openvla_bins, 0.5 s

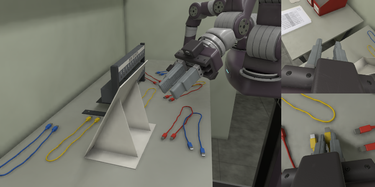R 148 -65 1415, -63 77 6, -38 -38 85, 14. L 67 -11 502, -69 69 -21, -56 -33 76, 29. Base. Camera 563, -1 -91 -41

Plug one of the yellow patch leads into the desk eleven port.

127 93 112 128 128 128 0 128 128 128 128 128 128 78 128 128 128
